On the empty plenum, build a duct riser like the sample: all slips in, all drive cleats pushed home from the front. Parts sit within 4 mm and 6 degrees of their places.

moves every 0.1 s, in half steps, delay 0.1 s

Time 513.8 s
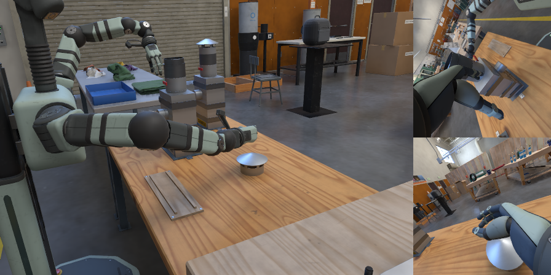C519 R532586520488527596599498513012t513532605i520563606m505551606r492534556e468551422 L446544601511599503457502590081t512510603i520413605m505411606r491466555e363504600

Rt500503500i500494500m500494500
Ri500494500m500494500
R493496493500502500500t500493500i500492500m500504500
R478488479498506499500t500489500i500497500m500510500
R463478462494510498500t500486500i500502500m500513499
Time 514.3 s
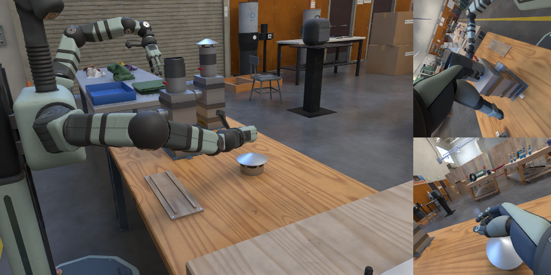C519 R532587520488527596599498513002t513536605i520556606m505544606r492534556e467551422 L446544601511599503457502590081t512510603i520413605m505411606r491466555e363504600

R447470445491512499500t500486500i500508500m500513500
R438468434492514497500t500487500i500511500m500512500
R440472423494516498500t500488500i500512500m500512500
R456488417496518500500t500488500i500512500m500512500
R487516416499516497500t500488500i500512500m500511500
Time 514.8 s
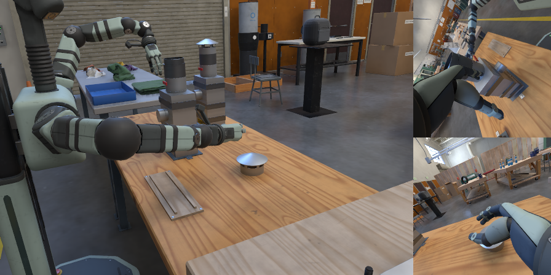C519 R518580503501533595600497499035t513516605i520563606m505563606r492534556e453549402 L445543601511599503457502590081t512510603i520413605m505411606r491466555e363504600

R517540418504514498500t500488500i500511500m500511500
R540556430506512499500t500488500i500511500m500511500
R552566445508510498500t500488500i500511500m500512500
R554572463508510498500t500488498i500509499m500512499
R552574486507508500500i500506499
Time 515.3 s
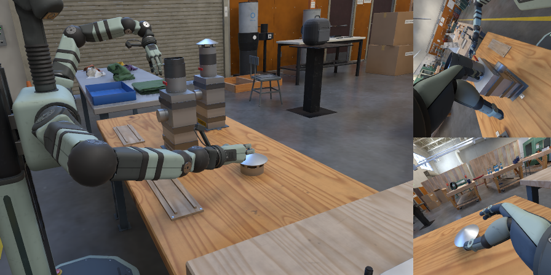C519 R524591483515529595599496486071t513498605i520581606m505581606r492534556e446556395 L446543601511599503457502590081t512510603i520413605m505411606r491466555e364504600

R543572522504506500500i500504499
R531566555502504501500m500502500
R522558573501504503500
R512548574500502504500e543530566
R507534559e530524553
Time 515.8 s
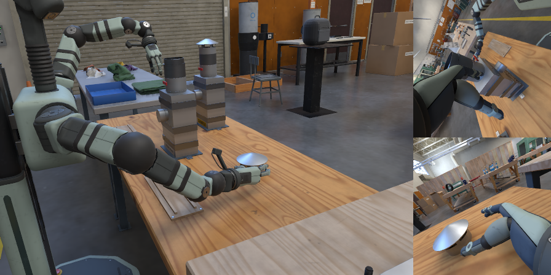C519 R536610491519526595598498481081t513490603i520589604m505589605r492534556e463559412 L446544601511599503457501590081t512510603i520413605m505411606r491466555e363504600

R506522539499502502500
R503510521
R499504509
hold
hold
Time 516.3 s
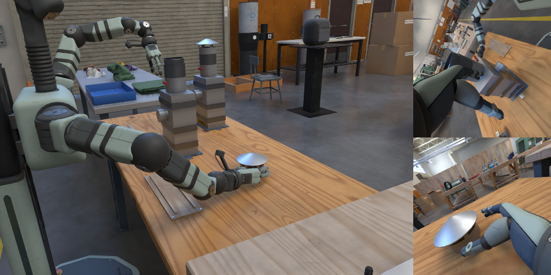C519 R537616501519527594598500480081t513490603i520589604m505589605r492534556e468563421 L446544601511599503457502590081t512510603i520413605m505411606r491466555e363503600

hold
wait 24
R501506513
R504512527498500499500
R506512539
R508508543
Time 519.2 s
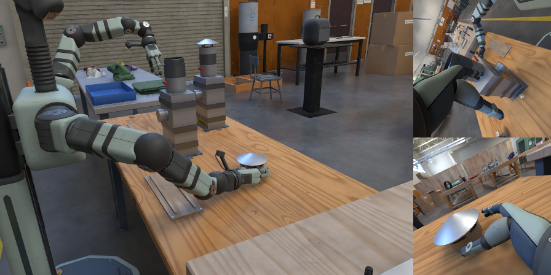C519 R538618504519527594598499480081t513490603i520589604m505589605r492534556e469564424 L446543601511599503457502590081t512510603i520413605m505411606r491466555e363503600

R505506537
R501502524
R500502512
Rt500506502i500496501m500498500
Ri500493501m500495500
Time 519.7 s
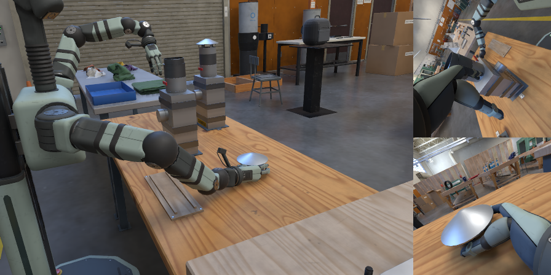C519 R540619512519528594598499480081t513490603i520589604m505589605r492534556e471566431 L445543601511599503457502590081t512510603i520413605m505411606r491466555e363503600

R499502502t500505501m500495500
Ri500499500m500494500
Rt500502500m500494500
Rt500504501i500497500m500499500
Rt500514503i499492502m500495501r500500499
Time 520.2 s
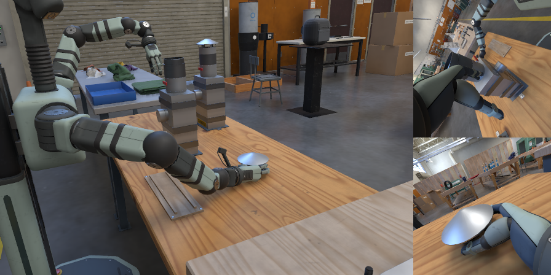C519 R540619512520528594598499480081t513492603i520585605m505584605r492534555e471566431 L445544601511599503457502590081t512510603i520413605m505411606r491466555e363504600

Rt500524503i499488502m500491501r500500497
Rt501530502i499485502m500487500
hold
Rm500487500r500500498
Rr500500498
R497496501r500500498
R497492501
